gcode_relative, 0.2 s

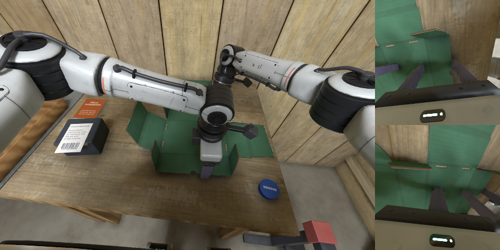R 541 -47 17, -28 22 -93, -96 -1 29, 0. L 386 -37 23, 8 0 -100, -100 0 -8, 91. Base. Camera 145 5 477, 65 4 -76, 6 -100 0

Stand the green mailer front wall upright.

T2 G91 G1 X7.5 Y0.7 Z21.4 A-3.0 B-4.2 C0.3 S89.1
